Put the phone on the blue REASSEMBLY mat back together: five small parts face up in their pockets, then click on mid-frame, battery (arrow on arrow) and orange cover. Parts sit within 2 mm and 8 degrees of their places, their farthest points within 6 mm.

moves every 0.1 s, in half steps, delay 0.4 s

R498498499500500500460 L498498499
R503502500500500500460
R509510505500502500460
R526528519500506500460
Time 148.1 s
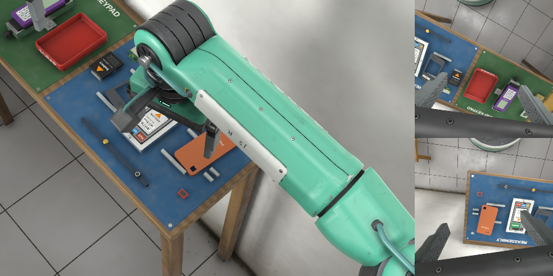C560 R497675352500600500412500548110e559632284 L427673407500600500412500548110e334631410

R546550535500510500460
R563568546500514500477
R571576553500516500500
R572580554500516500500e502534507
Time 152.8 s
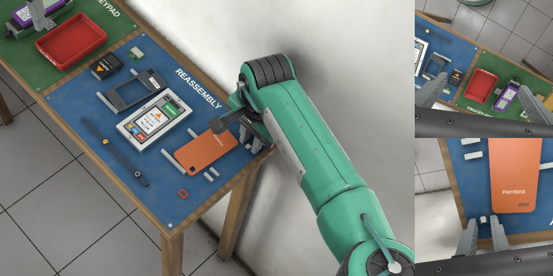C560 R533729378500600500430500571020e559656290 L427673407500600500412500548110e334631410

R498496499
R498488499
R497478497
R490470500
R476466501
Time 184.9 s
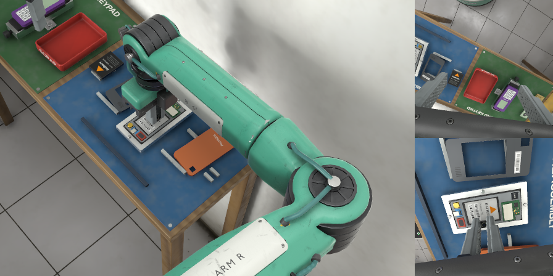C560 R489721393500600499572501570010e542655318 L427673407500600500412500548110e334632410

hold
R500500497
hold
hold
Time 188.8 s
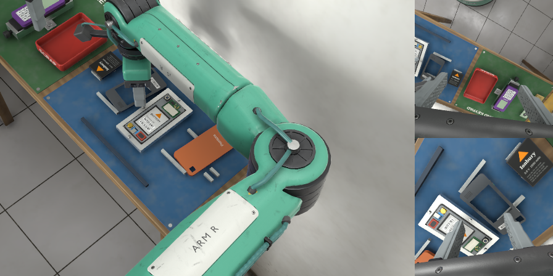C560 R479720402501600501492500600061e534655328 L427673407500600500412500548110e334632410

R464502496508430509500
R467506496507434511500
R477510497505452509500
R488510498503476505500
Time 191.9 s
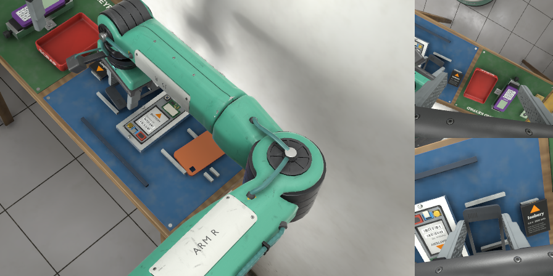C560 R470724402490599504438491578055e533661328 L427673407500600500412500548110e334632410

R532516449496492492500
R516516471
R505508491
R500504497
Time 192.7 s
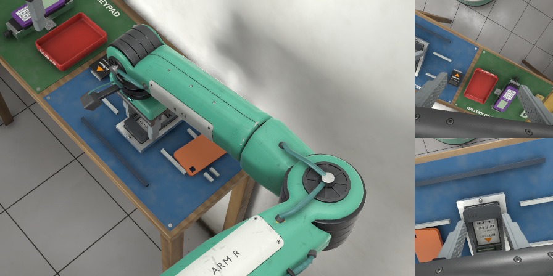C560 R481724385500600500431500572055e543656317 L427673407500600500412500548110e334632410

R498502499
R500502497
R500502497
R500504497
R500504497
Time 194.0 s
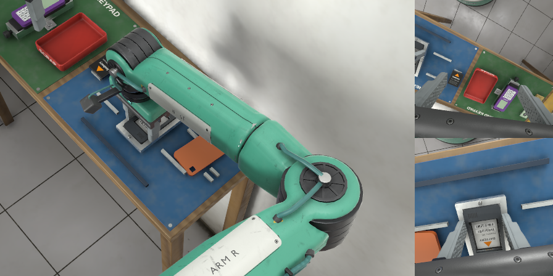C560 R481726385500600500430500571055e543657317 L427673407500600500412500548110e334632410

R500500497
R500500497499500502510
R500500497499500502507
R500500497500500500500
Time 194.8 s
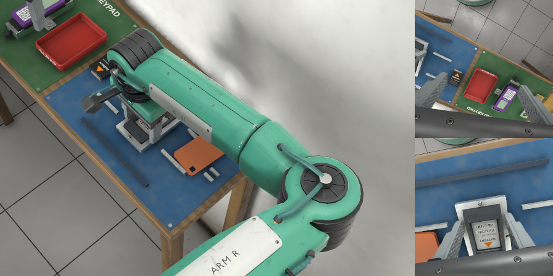C560 R481726384500600500430500571062e543657317 L427673407500600500412500548110e334632410

R499474502500508500500
R495472506500520500500
R489480517500546500500
R483492527500570500500
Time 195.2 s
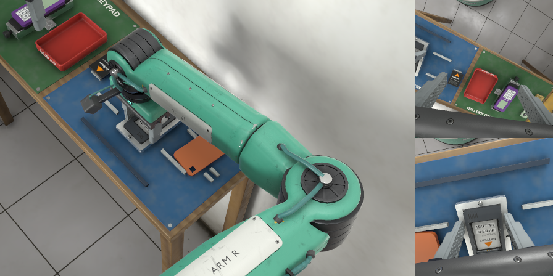C560 R481725385500600500430500572055e543656317 L427673407500600500412500548110e334632410

R478498533500586500500
R477498538500594500500
R477498538501598498500
R477498538501598498500
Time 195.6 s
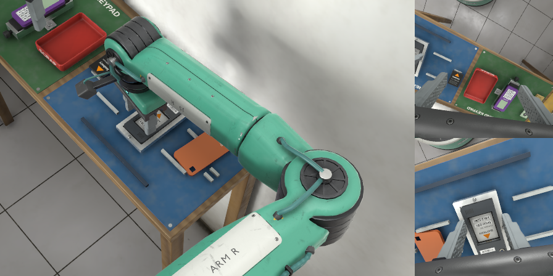C560 R480721387500600500445500583055e542655319 L427673407500600500412500548110e334632410

R475498539500598500500
R477498538500598500500
R477498538501598498500e462500531
R477498538501600498500e464496528
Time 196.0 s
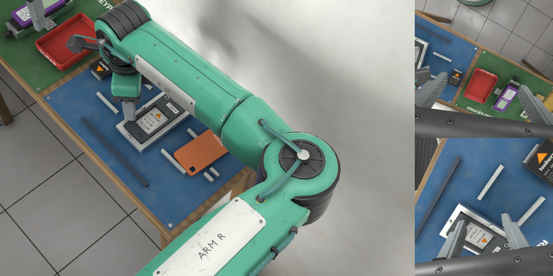C560 R475721395500600500512500599055e536656326 L427673407500600500412500548110e334632410

R478500536503598500500e466500526
R477500538502598501500e463508526
R477494538500598500500e457508527
R476500535500596500500e457508527
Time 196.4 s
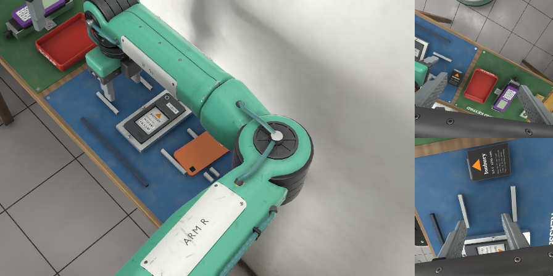C560 R469721404500600500577500564055e528657333 L427673407500600500412500548110e334631410

R478500536501594498500e457506524
R480502533501586498500e460508524
R487504523500564500500
R493512512500540500500
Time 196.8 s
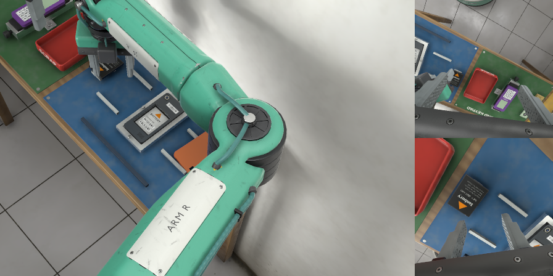C560 R464721414500600500599500484055e517657340 L427672407500600500412500548110e334631410

R498508506503518500500
R498508499
R500502497500500500500
hold
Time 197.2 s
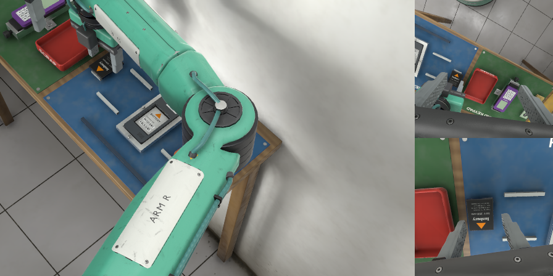C560 R460722421500600500577500436055e511658343 L426673407500600500412500548110e334632410

hold
hold
hold
hold
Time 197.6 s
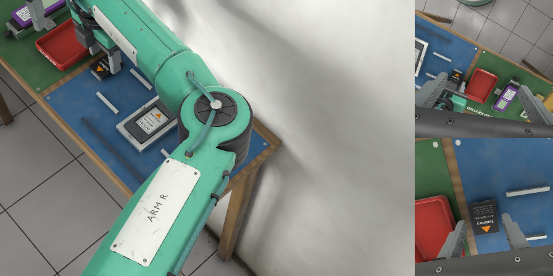C560 R459724422500600500571500430055e510659344 L427673407500600500412500548110e334632410

R503498497
hold
R501498496
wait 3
R501504498
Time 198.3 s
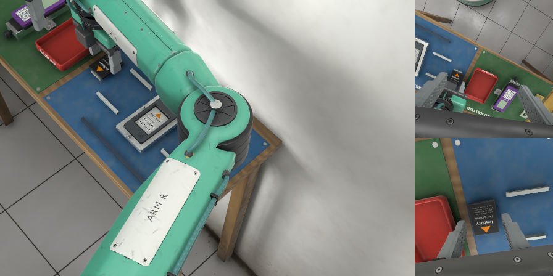C560 R460724422500600500571500430055e510659344 L427673407500600500412500548110e334632410

R501508498
R503508497
R503508497
R501506498
R500502497
hold
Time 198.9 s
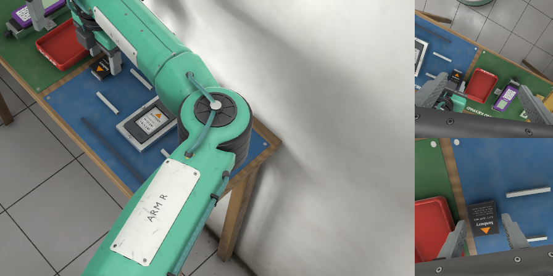C560 R460725422500600500571500430055e510660344 L427673407500600500412500548110e334632410

hold
R501498498500500500482
hold
hold
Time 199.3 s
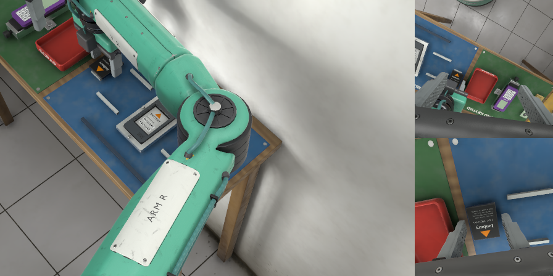C560 R460727422500600500571500430055e510661344 L427673407500600500412500548110e334632410

hold
hold
R500488497
R501478496
R505470494500492500500
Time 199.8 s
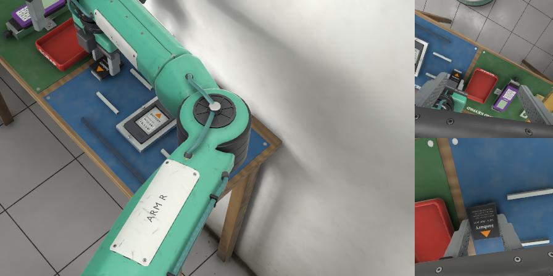C560 R460727422500600500571500430042e510661344 L427673407500600500412500548110e334632410

R506470489500480500500
R512478482502456501500
R521490471502430501500
R528496466500414500500
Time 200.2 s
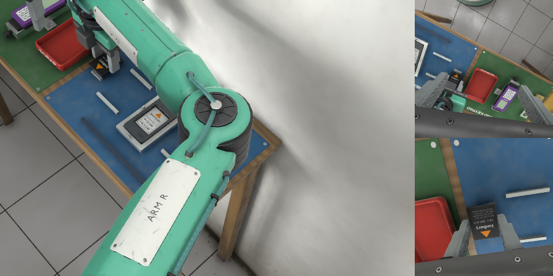C560 R460723421501600500573500432042e511659344 L427673407500600500412500548110e334632410

R528498463500404500500
R529498462500402500500
R529498462500404500500
R529498462499402502500
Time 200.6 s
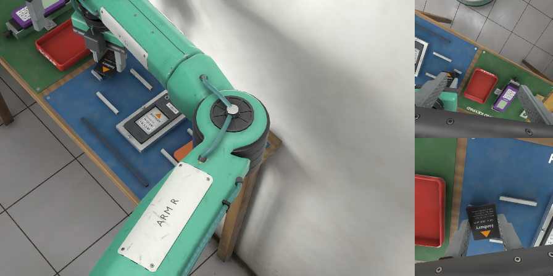C560 R463720417500600501594500465042e515657341 L427673407500600500412500548110e334632410

R529498462497400500500
R529498462498402499500
R528498463500402500500
R528498463500402500500
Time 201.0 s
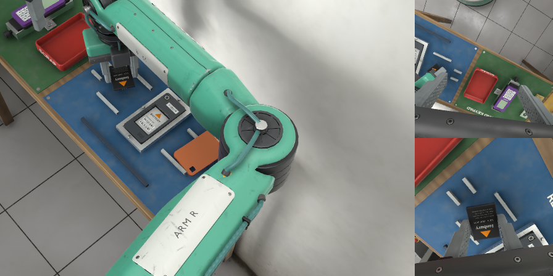C560 R470720409500600501592500538042e524657335 L427673407500600500412500548110e334632410

R529498462500402500500
R529498462500402500500
R528498463500402500500e530492470
R526500465500406500500
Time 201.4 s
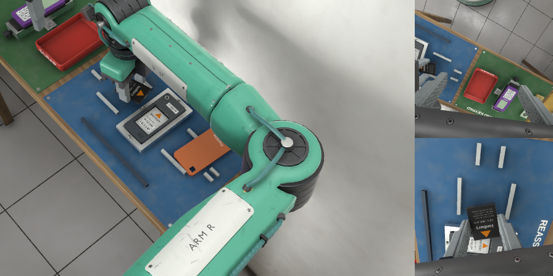C560 R476720401501600500541500591042e532656329 L427673407500600500412500548110e334632410

R525500466500412500500
R519506474498436499500
R511514483498460499500
R504512493500482500500
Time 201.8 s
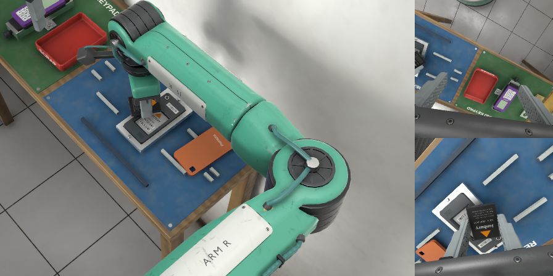C560 R482721393501600501467499594042e539655322 L427673407500600500412500548110e334633410

R500506497
R500502497500500500500
hold
hold
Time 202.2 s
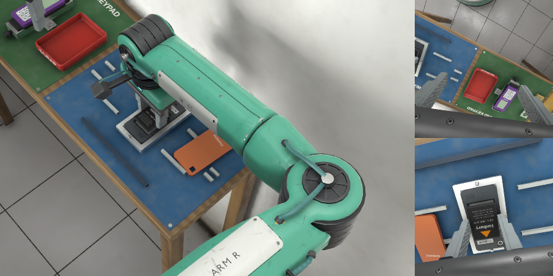C560 R485723389501600501431500572042e543656317 L427673407500600500412500548110e335633410

hold
hold
hold
R497498500
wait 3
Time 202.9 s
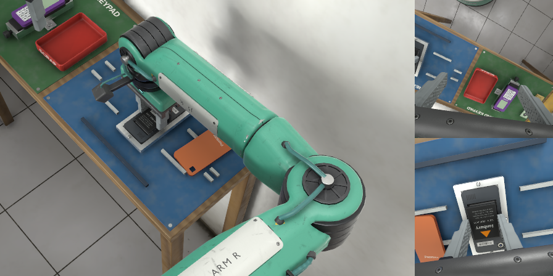C560 R486723389501600500431500572042e544656317 L427673407500600500412500548110e335633410

R500500497
R498502496
R498504496
R500504497
hold
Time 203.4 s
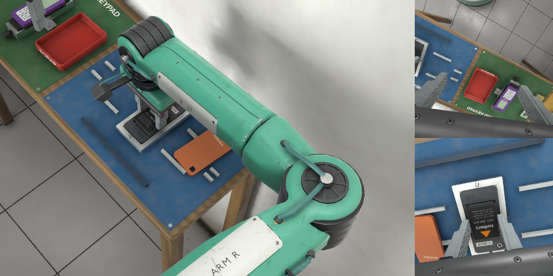C560 R485723389501600501431500572042e543656317 L427673407500600500412500548110e335633410

R500502500
R500504500
R500504497
hold
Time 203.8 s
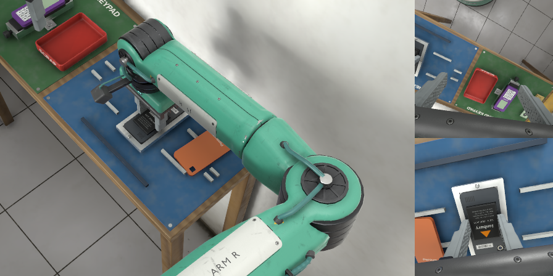C560 R485725389501600500431500572042e543657317 L427673407500600500412500548110e335633410

hold
R500498497
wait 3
R500498500500500500510
R500498500500500500507
hold
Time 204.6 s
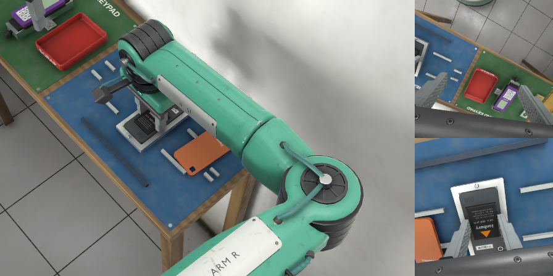C560 R485725389501600501431500572042e543657317 L427673407500600500412500548110e335633410

hold
R500498497
R500494497
R500492497
R500494497
hold
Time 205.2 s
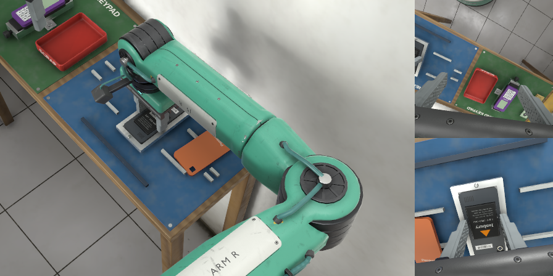C560 R485725389501600500431500572049e543657317 L427673407500600500412500548110e335633410

R501498498500500500468
hold
hold
hold
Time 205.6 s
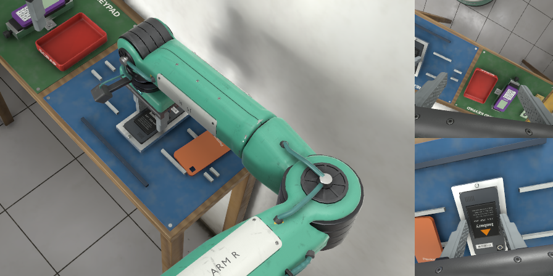C560 R485724389501600500431500572049e543657317 L427673407500600500412500548110e335633410

hold
R500500497
R500504497
R498506499
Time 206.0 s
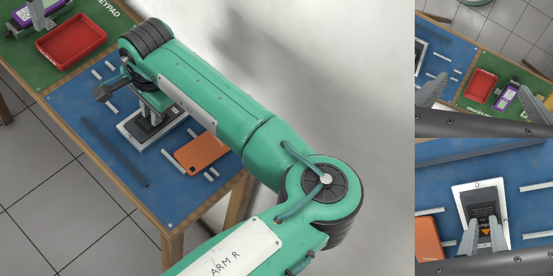C560 R485724389501600500431500572017e543657317 L427673407500600500412500548110e335633410

R500506500
R501510498
R501514498
R501518498
R501520498
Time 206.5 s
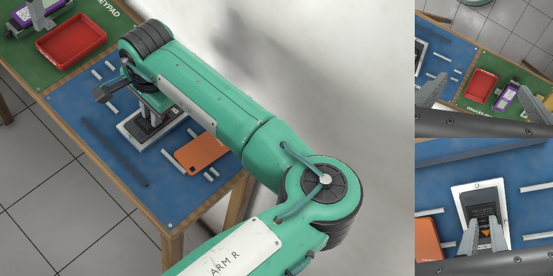C560 R485725389501600500431500572017e543657317 L427673407500600500412500548110e335633410

hold
hold
R501528498
R501534498
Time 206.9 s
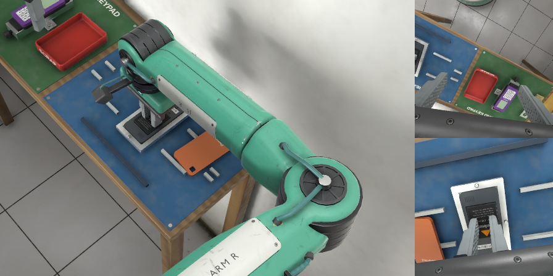C560 R485725389501600501431500572017e543658317 L427673407500600500412500548110e335633410

R501540498
R501544498
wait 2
R501534498
R501524498
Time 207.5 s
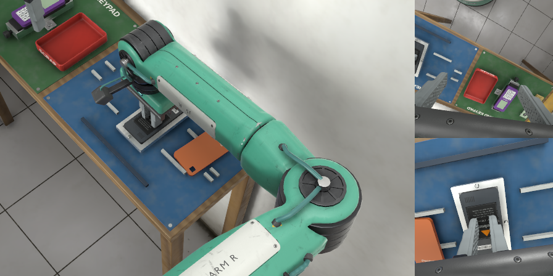C560 R485725389500600501431500572017e543658317 L426673406500600501412500548110e335633410

R501510498
R501498498
R500490500
R500484497502500501540
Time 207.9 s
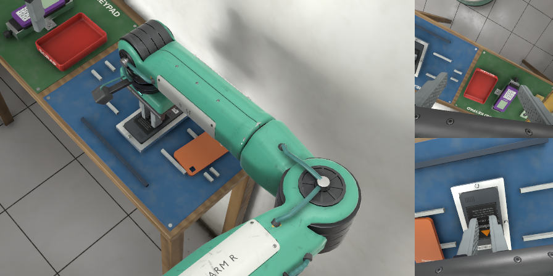C560 R485725389500600500431500572017e543658318 L427673407500600500412500548110e335633410

R508478491502500501540
R524478486502502501540
R556486476505504504520
R586496465508506506500
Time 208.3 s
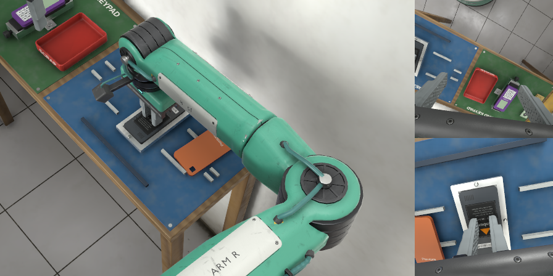C560 R485724389500600500431500572019e543658317 L427673407500600500412500548110e335633410

R602500457509508508500
R605502457508508509500e550504401
R578506468505506507500
R548510480505504504500
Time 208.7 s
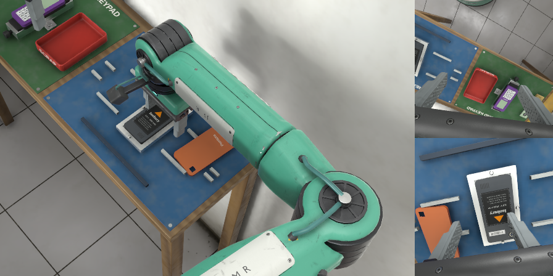C560 R494721385498600503432497573071e548656311 L426673407500600500412500548110e335633410

R520512491
R505508497
hold
hold
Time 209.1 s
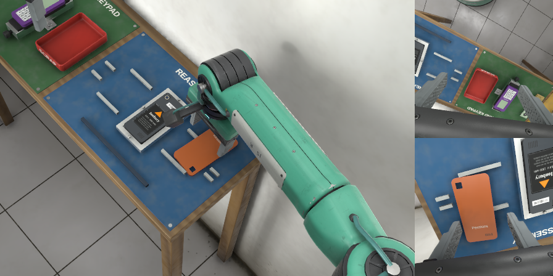C560 R515722377492599509437488576071e559658289 L427673407500600500412500548110e334633410

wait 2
R497506500500500500496e496496507 Le503494503
R497512500
R498516499500502500500
R498516499
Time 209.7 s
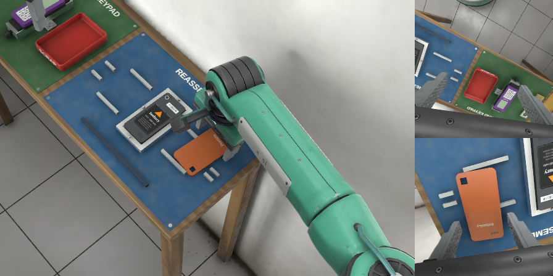C560 R515724377492599509437488577071e559658288 L427673407500600500412500548110e335633410

R498508499
R498504499
hold
hold
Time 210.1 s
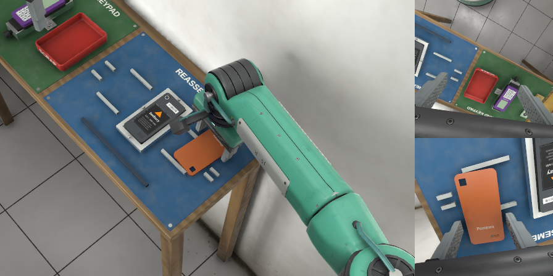C560 R515726377492599509437488577067e559658289 L427673407500600500412500548110e334632410

hold
R500500497500500500484
hold
hold
hold
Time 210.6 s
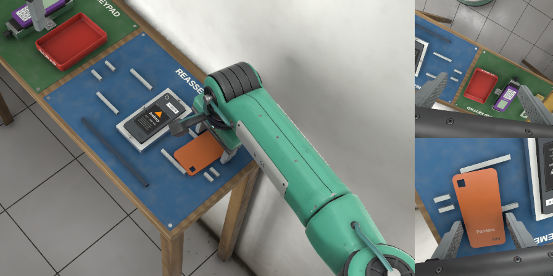C560 R515728377492599509437488577067e559659289 L427673407500600500412500548110e334632410

R498492499
R498484499
R498472499500504500500
R494462501498512499500
R489468504498530499500
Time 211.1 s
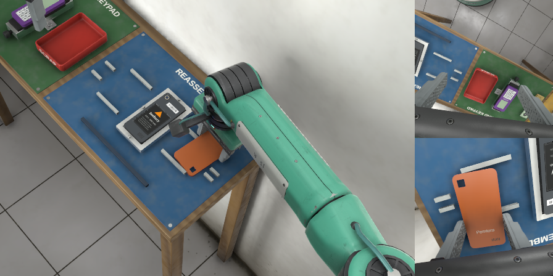C560 R515728377492599509437488577058e559659289 L427673407500600500412500548110e334632410

R481482508498556499500
R475492511498578499500
R471498513496590499500
R470500511496594499500e483498540
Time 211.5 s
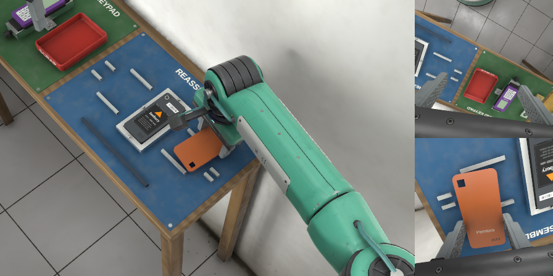C560 R515722377493599509441489580058e559657289 L427673407500600500412500548110e334632410

R468498510497594500500e480494543
R468498510497596500500 Le504502501
R468498510497596500500e480508538
R467498512499596502500e480512538
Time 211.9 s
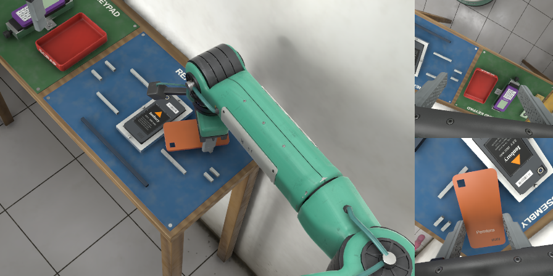C560 R510720380499600509492491599058e557656295 L427673407500600500412500548110e334632410

R465502510497596503500
R468498510497596503500
R467494512500596503500
R467498509500596503500
